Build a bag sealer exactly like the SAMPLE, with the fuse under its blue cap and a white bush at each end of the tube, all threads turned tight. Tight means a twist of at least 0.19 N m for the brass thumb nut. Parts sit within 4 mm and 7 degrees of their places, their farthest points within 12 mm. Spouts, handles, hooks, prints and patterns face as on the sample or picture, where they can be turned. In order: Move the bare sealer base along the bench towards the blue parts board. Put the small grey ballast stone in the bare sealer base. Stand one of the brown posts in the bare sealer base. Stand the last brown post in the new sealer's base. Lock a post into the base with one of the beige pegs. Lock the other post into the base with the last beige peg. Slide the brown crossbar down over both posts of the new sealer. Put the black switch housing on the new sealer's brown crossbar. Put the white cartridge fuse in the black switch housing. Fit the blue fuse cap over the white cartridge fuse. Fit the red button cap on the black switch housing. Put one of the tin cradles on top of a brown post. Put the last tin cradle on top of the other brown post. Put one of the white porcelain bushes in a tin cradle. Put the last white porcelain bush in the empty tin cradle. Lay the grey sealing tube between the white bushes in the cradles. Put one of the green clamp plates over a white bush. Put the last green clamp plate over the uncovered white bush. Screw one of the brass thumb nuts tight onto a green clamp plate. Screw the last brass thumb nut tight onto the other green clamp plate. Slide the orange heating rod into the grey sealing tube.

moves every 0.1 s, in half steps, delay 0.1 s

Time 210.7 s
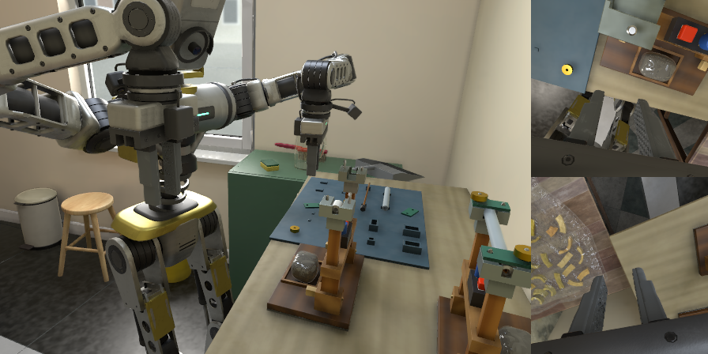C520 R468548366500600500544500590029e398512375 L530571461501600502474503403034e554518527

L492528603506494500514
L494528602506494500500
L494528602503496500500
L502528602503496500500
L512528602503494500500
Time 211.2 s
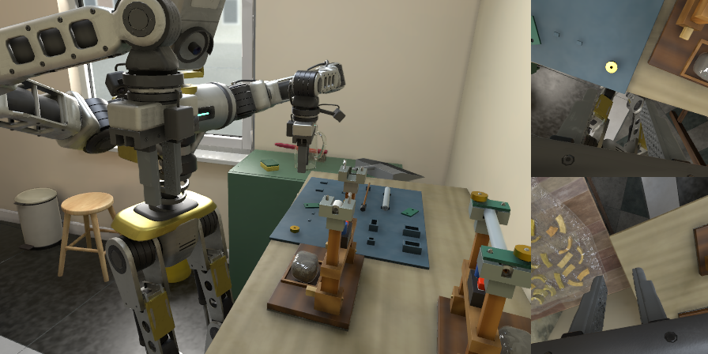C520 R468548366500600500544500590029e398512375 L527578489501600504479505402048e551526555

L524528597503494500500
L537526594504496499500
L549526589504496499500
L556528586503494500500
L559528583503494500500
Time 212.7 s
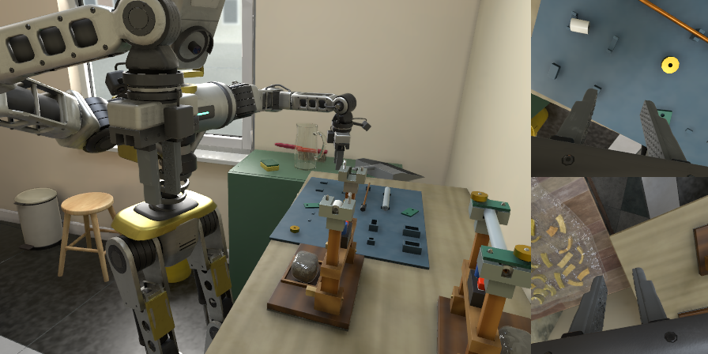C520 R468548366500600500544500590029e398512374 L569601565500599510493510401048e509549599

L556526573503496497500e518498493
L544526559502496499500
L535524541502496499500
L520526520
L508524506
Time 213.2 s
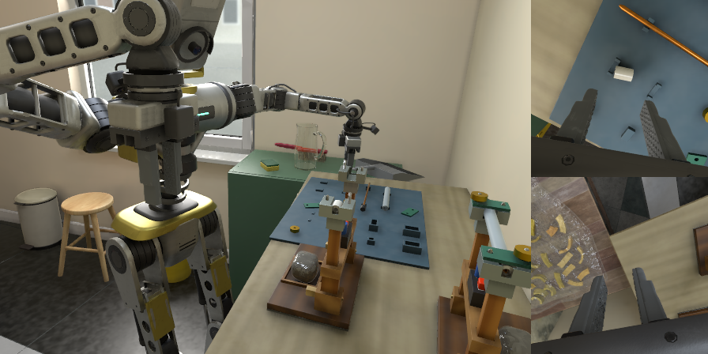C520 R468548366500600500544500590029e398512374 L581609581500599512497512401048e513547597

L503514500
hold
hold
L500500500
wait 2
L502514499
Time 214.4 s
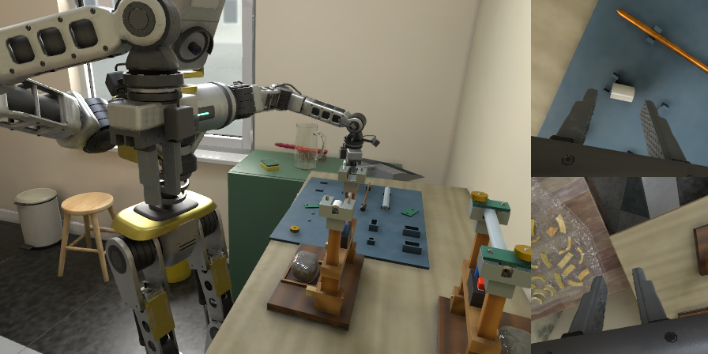C520 R468548366500600500544500590029e398512374 L582620581500599512497512401048e515547596

L500522500
L500512500
hold
hold
L500500500498500501475
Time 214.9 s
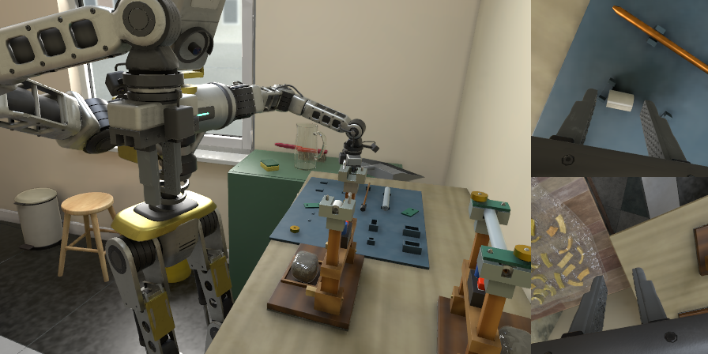C520 R468548366500600500544500590029e398512375 L582624581500599512497512401048e516547595

hold
hold
hold
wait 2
L500482500
L499466496
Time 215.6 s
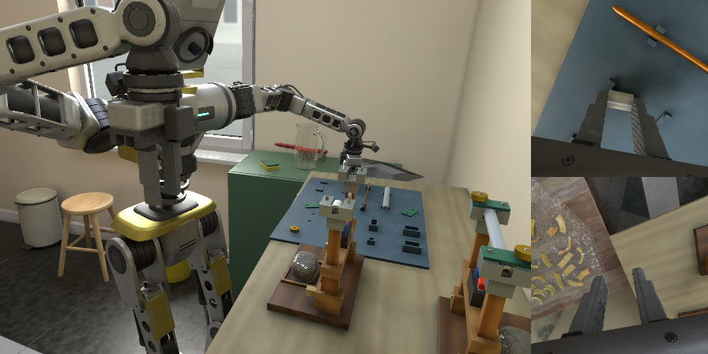C520 R468548366500600500544500590029e398512375 L582624581500599512497512401026e516547595

L495456478500502500500
L490452456500504500500
L484452435499504498500
L480454417497506500500
L480454410498506501500e516500492
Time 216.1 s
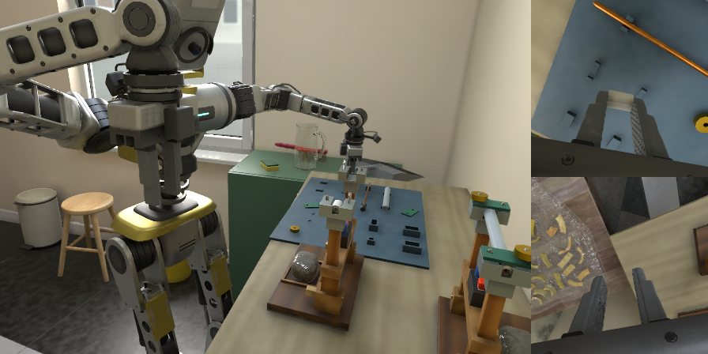C520 R468548366500600500544500590029e399512375 L580612571501599511495511401026e515547596

L481454409498506501500
L481454409497506503500
L478454409497506503500
L478454409497506500500
L481452409497506500500
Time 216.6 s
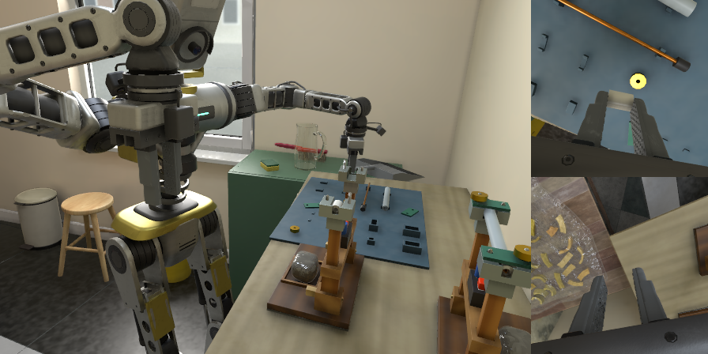C520 R468548366500600500544500590029e398512374 L574599546501600509488509401026e522545592

L481452409497506503500
L480454410497506503500
L480454410497508500500
L480454410497508500500
L480454410498506501500e548466442
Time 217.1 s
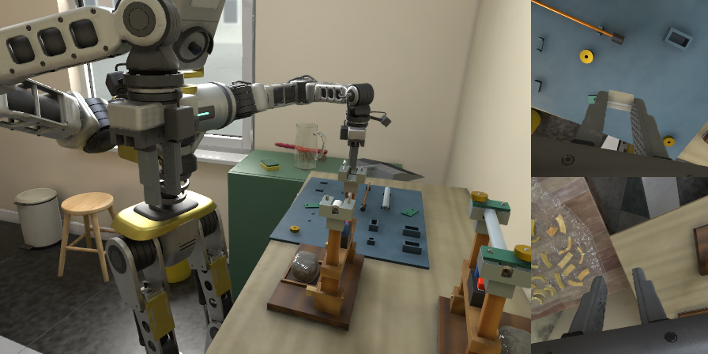C520 R468548366500600500544500590029e398512374 L569586521501600507482507402026e536538581

L481454409498506501500e544456437
L481454409497506503500e540458433
L480454410496506501500e535462429
L480454410497506500500
L480452410497506500500
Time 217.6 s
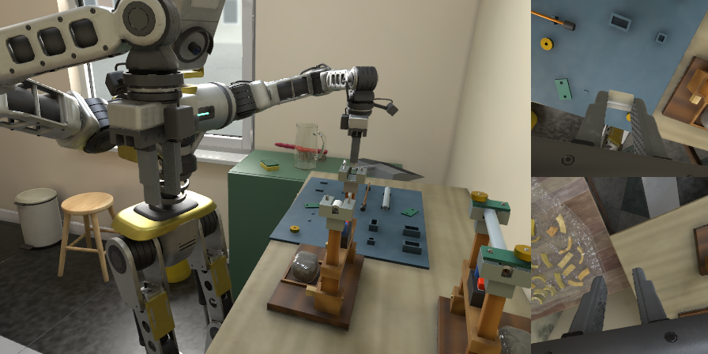C520 R468548366500600500544500590029e398512375 L563573496501600505476505403026e548528563

L480454410497506503500
L480454410497508503500
L480454410497508500500
L480456410497506500500
L482466419498504501500
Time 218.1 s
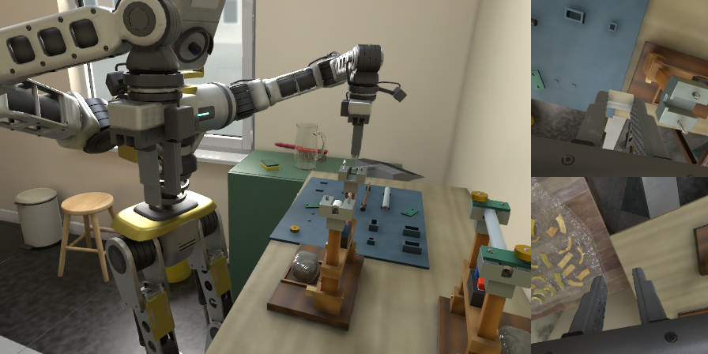C520 R468548366500600500544500590029e399512375 L557560471500600503470503405026e553518540

L485480432498504501500e494478437
L490502454497504500500
L494520474
L498530488
L500532497
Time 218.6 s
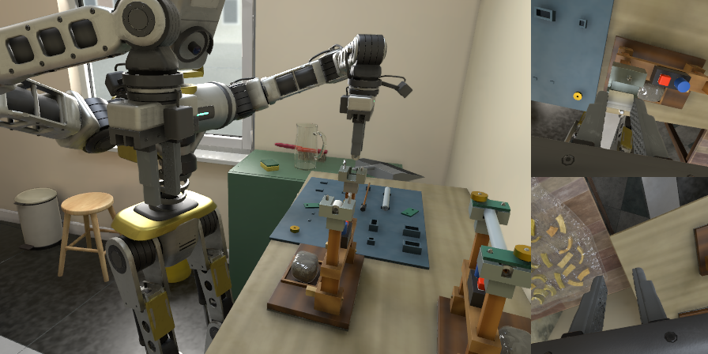C520 R468548366500600500544500590029e398512374 L553557455500600502467501406026e552514525

L500520500
hold
hold
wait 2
L497506503
L495512504
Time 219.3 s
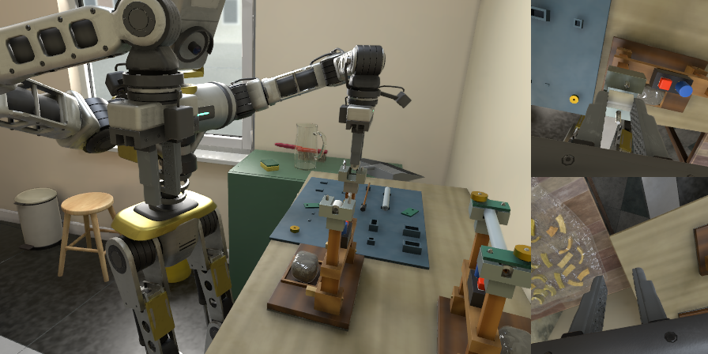C520 R468548366500600500544500590029e398512374 L553562454500600501467501406026e553516525

L497514503
L498514501
L500514503
L501512502
L500508500
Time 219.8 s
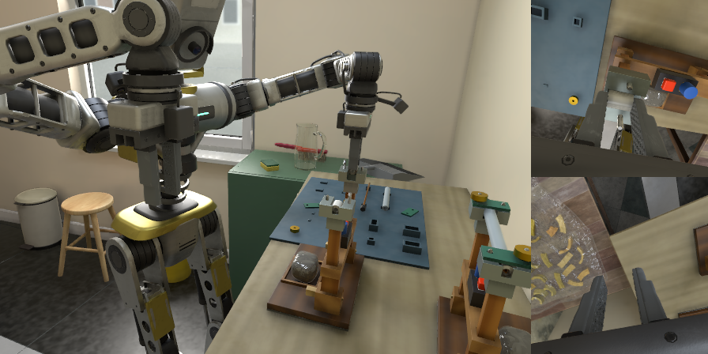C520 R468548366500600500544500590029e398512374 L553565455500600501467501406026e553518526

hold
hold
L500500500500500500508
hold
hold
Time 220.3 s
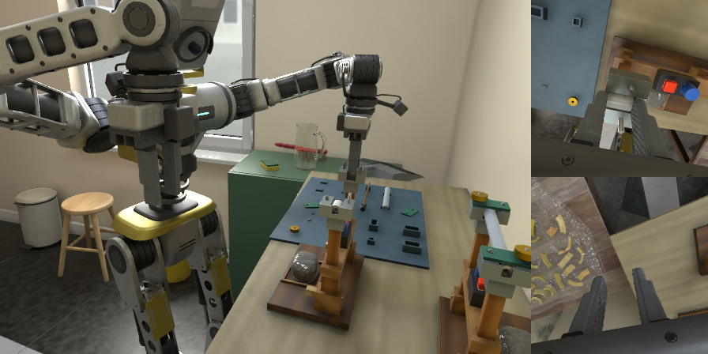C520 R468548366500600500544500590029e398512374 L553566455500600501467501406034e553518526

hold
hold
hold
L500482500
L500464500
L500450500
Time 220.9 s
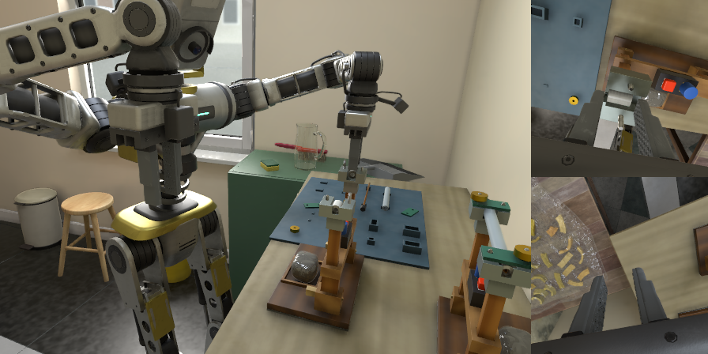C520 R468548366500600500544500590029e398512374 L553564455500600501467501406034e553517526

L503448503500502500500
L510466518500508500500
L520490536500516500500
L531514555500524500500
L541530570500530500500
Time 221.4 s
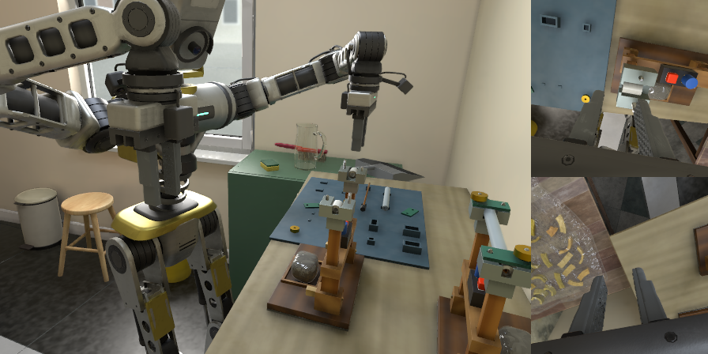C520 R468548366500600500544500590029e398512374 L556555460500600501458501409034e552515529

L544542581500532500500
L545548582500534500500e496532579
L547550584501536502500
L547546584500536500507
L547548584500534500500
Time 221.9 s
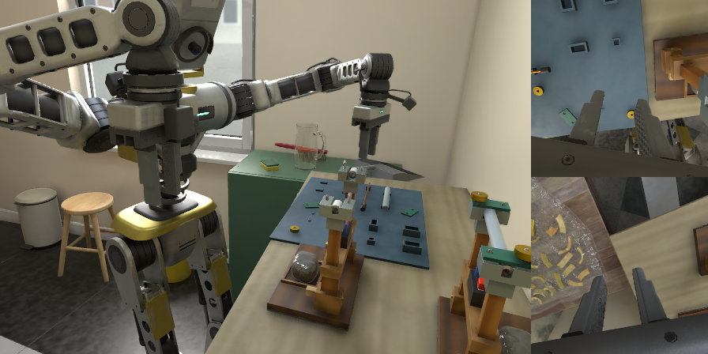C520 R468548366500600500544500590029e398512374 L568568483500600501432501427039e552524549

L545548582500534500500
L545548582500536500500
L547548584502536499500
L547548584502536499500
L548548582500536500500
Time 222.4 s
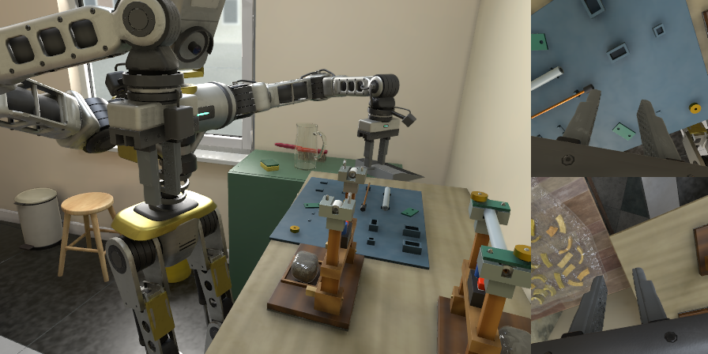C520 R468548366500600500544500590029e398512374 L581581506500600501411501454041e546533567

L548548582500536500500
L545548582500536500500
L545548582500536500500
L545548582500534500500
L547548584500534500500
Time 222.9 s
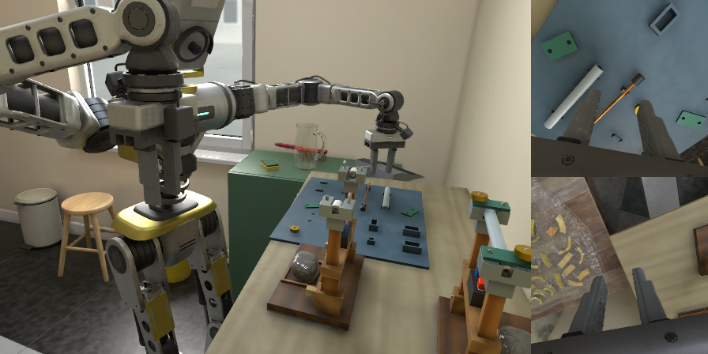C520 R468548366500600500544500590029e398512374 L594595529500600500401500486041e540539576

L547548584502536499500
L547548584502536499500
L545548582500536500500
L540544573500534500500
Re500502500 L537538563502528499500e514500483
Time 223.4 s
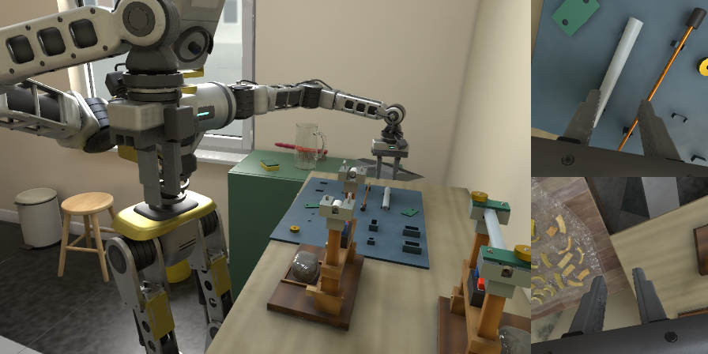C520 R468548366500600500544500590029e398512374 L607608552500600501402500519041e540541577

L529528547502522499500
L520516533499514498500
L508510516500508500500
hold
hold
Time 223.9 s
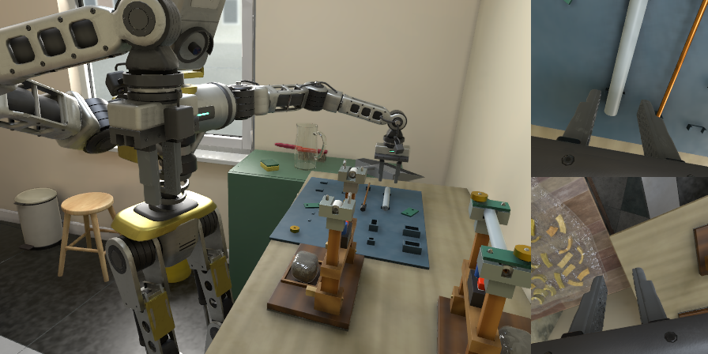C520 R468548366500600500544500590029e399512374 L612614562500600501406500533041e543542573

L500498500
hold
hold
hold
L500514497
L500528497
